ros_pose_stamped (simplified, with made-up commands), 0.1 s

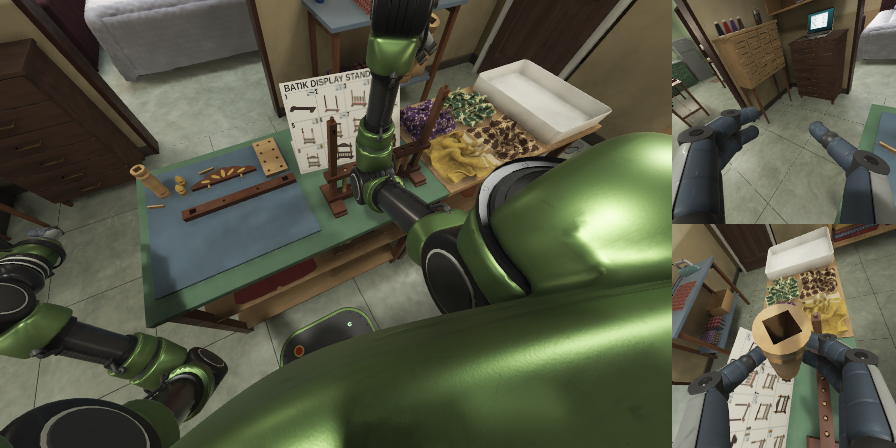R 542 -441 434, 24 -74 -63, -96 -10 -26, 34, tips 0 -26 144, 12 25 146, -12 26 147. L 541 485 257, 72 64 -28, 55 -77 -32, 55, tips 0 37 145, 12 -36 147, -12 -35 146. Base. Head -26 61. Camera 93 -28 673, 43 -21 -88, -43 -90 0
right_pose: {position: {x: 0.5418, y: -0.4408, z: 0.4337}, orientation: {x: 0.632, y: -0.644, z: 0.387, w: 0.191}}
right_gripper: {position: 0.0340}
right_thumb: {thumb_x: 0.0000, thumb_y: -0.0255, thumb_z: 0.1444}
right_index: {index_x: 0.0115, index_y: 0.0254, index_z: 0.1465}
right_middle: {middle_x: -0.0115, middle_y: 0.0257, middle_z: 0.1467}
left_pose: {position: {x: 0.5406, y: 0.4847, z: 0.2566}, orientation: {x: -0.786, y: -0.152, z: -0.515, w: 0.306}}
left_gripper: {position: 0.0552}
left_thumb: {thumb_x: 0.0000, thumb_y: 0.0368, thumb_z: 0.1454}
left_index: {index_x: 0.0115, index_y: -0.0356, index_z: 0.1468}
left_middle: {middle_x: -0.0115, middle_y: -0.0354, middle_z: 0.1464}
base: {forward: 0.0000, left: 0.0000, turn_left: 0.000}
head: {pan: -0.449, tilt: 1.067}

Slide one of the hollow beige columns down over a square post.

right_pose: {position: {x: 0.5212, y: -0.5160, z: 0.4499}, orientation: {x: 0.547, y: -0.704, z: 0.331, w: 0.309}}
right_gripper: {position: 0.0190}
right_thumb: {thumb_x: 0.0000, thumb_y: -0.0057, thumb_z: 0.1369}
right_index: {index_x: 0.0115, index_y: 0.0089, index_z: 0.1410}
right_middle: {middle_x: -0.0115, middle_y: 0.0076, middle_z: 0.1408}
left_pose: {position: {x: 0.5405, y: 0.4845, z: 0.2567}, orientation: {x: -0.786, y: -0.152, z: -0.515, w: 0.305}}
left_gripper: {position: 0.0555}
left_thumb: {thumb_x: 0.0000, thumb_y: 0.0375, thumb_z: 0.1454}
left_index: {index_x: 0.0115, index_y: -0.0356, index_z: 0.1469}
left_middle: {middle_x: -0.0115, middle_y: -0.0357, middle_z: 0.1465}
base: {forward: -0.0001, left: 0.0001, turn_left: 0.000}
head: {pan: -0.447, tilt: 1.067}
